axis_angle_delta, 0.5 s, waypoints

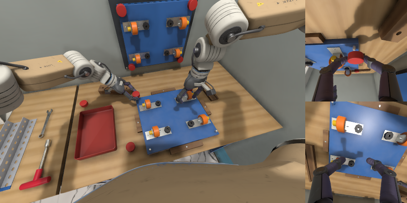R 349 -253 145, 0 0 -100, -17 98 0, 53, tips 0 -35 146, 0 34 146. L 496 -22 74, 1 -60 -80, 100 1 0, 33, tips 0 24 144, 0 -26 145. Base. Camera 92 -19 552, 56 -14 -81, -25 -97 0

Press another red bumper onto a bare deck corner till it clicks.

right position: 0.0 0.0 0.0; gripper: 5.3; thumb: 0.0 0.0 -0.1; index: 0.0 0.0 0.0
left position: -0.4 -0.6 -1.3; rotation: -0.91 0.40 -0.08 0.2; gripper: 1.8; thumb: 0.0 -4.1 -2.4; index: 0.0 5.7 -4.2
base: 0.0 0.0 0.0
